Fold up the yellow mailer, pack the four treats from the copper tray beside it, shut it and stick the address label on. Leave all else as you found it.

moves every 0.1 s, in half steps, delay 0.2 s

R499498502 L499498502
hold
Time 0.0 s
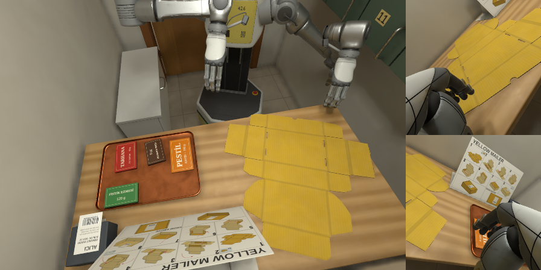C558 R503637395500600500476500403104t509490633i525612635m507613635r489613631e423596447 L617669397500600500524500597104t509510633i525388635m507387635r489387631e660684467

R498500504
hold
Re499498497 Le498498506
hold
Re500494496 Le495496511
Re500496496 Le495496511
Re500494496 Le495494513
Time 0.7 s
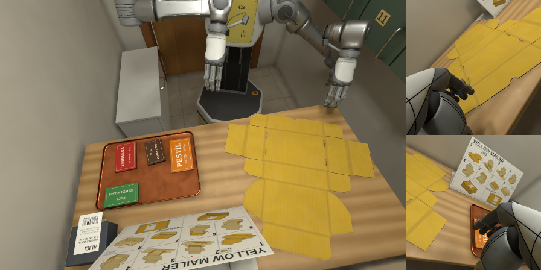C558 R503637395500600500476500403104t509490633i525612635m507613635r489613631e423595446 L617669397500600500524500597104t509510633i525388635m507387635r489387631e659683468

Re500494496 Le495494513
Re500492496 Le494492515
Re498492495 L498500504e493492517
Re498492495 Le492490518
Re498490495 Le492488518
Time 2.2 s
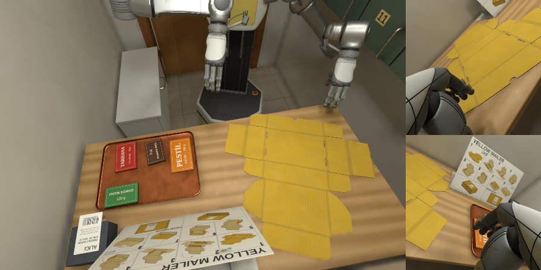C558 R503637395500600500476500403104t509490633i525612635m507613635r489613631e422585442 L617670397500600501524500597104t509510633i525388635m507387635r489387631e653672484

Re500488496 Le486474523
Re500488496 Le486474523
Re502488496 Le486474523
Re501488498 Le485474520
Re501488498 Le486474518
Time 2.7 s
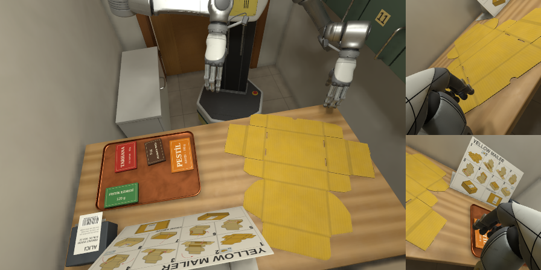C558 R503637395500600500476500403104t509490633i525612635m507613635r489613631e422581442 L617670397500600500524500597104t509510633i525388635m507387635r489387631e649665491

Re501488498 Le486474518
Re501488498 Le486474518
R498498504e501488498 Le485472515
Re503488499 Le487468516
R493490506 L496494505500500500500
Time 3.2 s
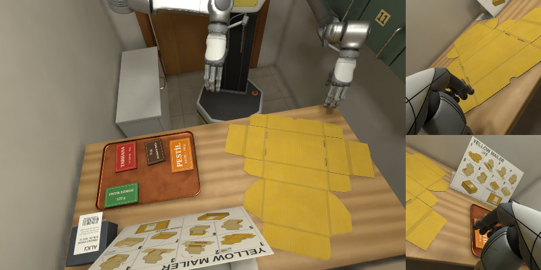C558 R503637395500600500476500403104t509490633i525612635m507613635r489613631e422579441 L617670397499600501524500597104t509510633i525388635m507387635r489387631e646659495

L497496503500500500500
hold
hold
hold
R498498504 L498496504e493504495
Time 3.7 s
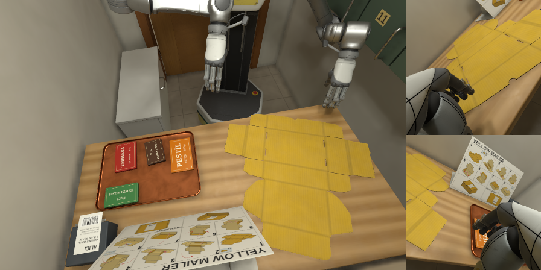C558 R502637395500600500476500403104t509490633i525612635m507613635r489613631e421579441 L616670397499600501524500597104t509510633i525388635m507387635r489387631e646659495

Le483512493
Le476518490
Le476518490
hold
hold
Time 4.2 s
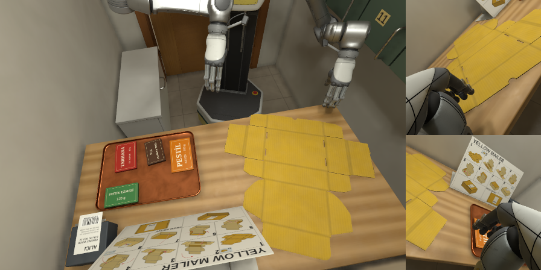C558 R502637395500600500476500403104t509490633i525612635m507613635r489613631e422579441 L616670397499600500524500597104t509510633i525388635m507387635r489387631e642662495

hold
hold
R487506501498498499500 L464494477497508501500
R477514499497496501500 L431490452497514501500
R469520496496494500500 L414486441497518501500
R469520496496494500500 L413486443495518502500
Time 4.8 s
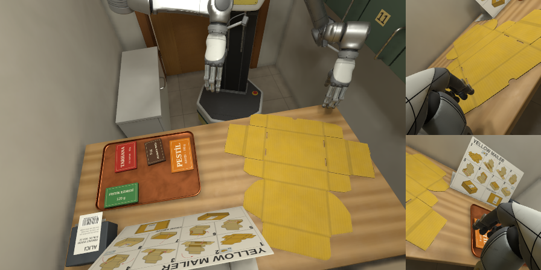C558 R501638395500600500477499403104t509490633i525612635m507613635r489613631e419580442 L612670393498600500528501596104t509510633i525388635m506387635r489387631e639663488

R473518498496496500500 L415486443495518502500
R474518500496496500500 L417486444495518502500
R473518498496494500500 L417486444495518502500e456498423
R473518498496494500500 L415486443495516502500
R471518497496496500500 L414486441495516502500
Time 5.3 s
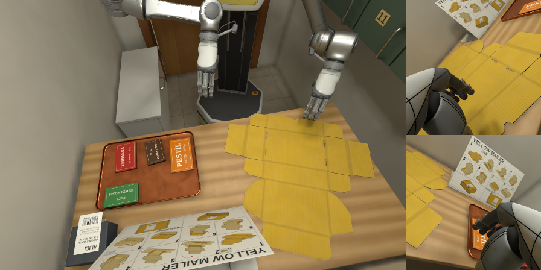C558 R494644393499600496482496402104t509490633i525612635m507613635r489613631e413584447 L590667378497600497543503590104t509510633i525388635m506387635r489387631e631662468

R472520499496496498500 L416486442496518505500
R472520499496494498500 L415486443496518505500
R473518498496494500500e476510521 L415486443495518502500
R473518498496496500500e480504518 L415486443495518502500
R473518498496496500500e479510519 L418486442494518504500
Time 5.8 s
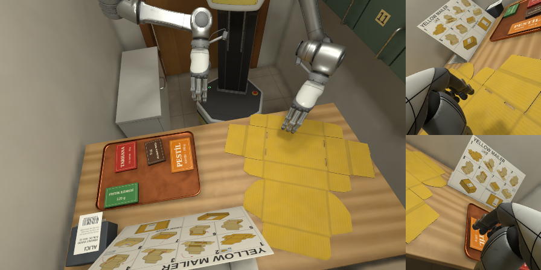C558 R487650392499600493487493401104t509490633i525612635m507613635r489613631e407588452 L567664362495600495556507582104t509510633i525388635m506387635r489387631e619659449

R472518499496496500500e478516521 L418488442494518504500
R473518498496494500500e481514520 L415486443495516502500
R473520498496494500500 L415488443495516502500
R473520498496494500500 L418486442494518504500
R472520499 L418488442494518504500
